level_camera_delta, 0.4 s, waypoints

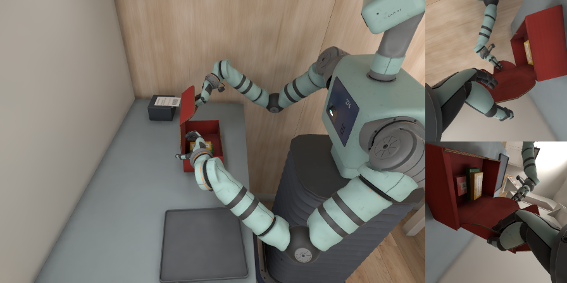R -82 560 871, -85 53 -6, 7 0 -100, 0, tips 13 33 104, 19 43 105, 3 46 105. L -83 550 602, -75 45 48, -39 28 -88, 61, tips 13 -3 105, 18 -77 105, 4 -76 105. Base. Camera 720, 1 66 75, 100 -2 0

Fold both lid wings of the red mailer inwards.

R500500500500500500501t502516493i498489495m500495498 L495500517500500500498t500499500i500503501m500501500
